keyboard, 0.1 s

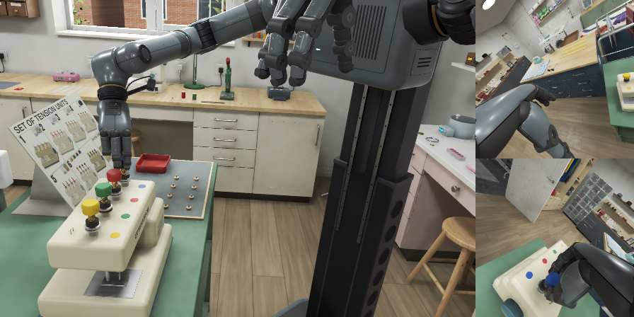R -241 347 754, 0 100 0, 25 0 -97, 21, tips 16 25 123, 25 63 125, 6 62 124, -13 41 62. L 83 56 392, 0 100 0, 78 0 62, 96, tips 17 13 122, 29 -106 123, 6 -107 125, -18 -107 121. Camera 597, 2 40 92, 100 -6 0

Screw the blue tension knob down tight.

R> e11 x15
